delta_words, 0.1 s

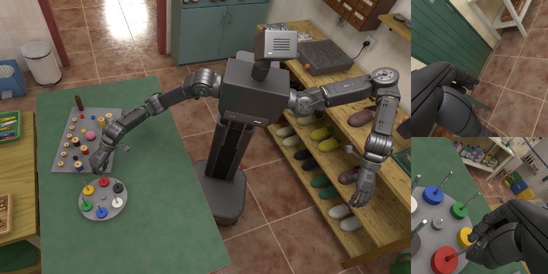R -322 1042 560, -8 99 -9, -58 -12 -81, 7, tips 12 28 105, 20 46 105, 6 47 105, -8 34 55, -18 33 49. L 640 823 420, 0 100 0, 18 0 98, 81, tips 13 10 103, 18 -89 104, 3 -90 105, -11 -90 102, -24 -88 86. Base. Camera 1156, 10 79 60, 99 -12 0

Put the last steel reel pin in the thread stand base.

R up 18 away 3 tipnear 2 tipleft 1 open 7t501498499i500505500m500505500r500500501l500500500 L right 0 B500500500
